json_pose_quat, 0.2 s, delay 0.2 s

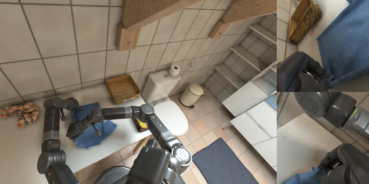R 442 188 87, 1 21 -98, 4 98 21, 0, tips 16 42 122, 21 58 125, 4 58 124, -12 54 122, -28 55 109. L 667 148 49, 25 6 -96, -13 99 3, 0, tips 15 -41 123, 20 -56 125, 4 -54 125, -12 -50 122, -27 -52 110. Base. Camera 82 175 994, 45 -47 -76, -48 -84 23
{"right": {"position": [0.442, 0.188, 0.087], "rotation": [0.001, 0.019, 0.994, 0.108], "gripper": 0.000, "thumb": [0.016, 0.042, 0.122], "index": [0.021, 0.058, 0.125], "middle": [0.004, 0.058, 0.124], "ring": [-0.012, 0.054, 0.122], "little": [-0.028, 0.055, 0.109]}, "left": {"position": [0.667, 0.148, 0.049], "rotation": [0.130, -0.061, 0.989, 0.025], "gripper": 0.000, "thumb": [0.015, -0.041, 0.123], "index": [0.020, -0.056, 0.125], "middle": [0.004, -0.054, 0.125], "ring": [-0.012, -0.050, 0.122], "little": [-0.027, -0.052, 0.110]}, "base": [0.000, 0.000, 0.000]}

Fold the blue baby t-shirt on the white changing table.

{"right": {"position": [0.441, 0.183, 0.089], "rotation": [-0.002, 0.019, 0.993, 0.114], "thumb": [0.016, 0.047, 0.120], "index": [0.020, 0.052, 0.123], "middle": [0.004, 0.056, 0.124]}, "left": {"position": [0.667, 0.146, 0.050], "rotation": [0.127, -0.057, 0.990, 0.028], "thumb": [0.016, -0.049, 0.120], "index": [0.020, -0.049, 0.123], "middle": [0.004, -0.053, 0.124]}}
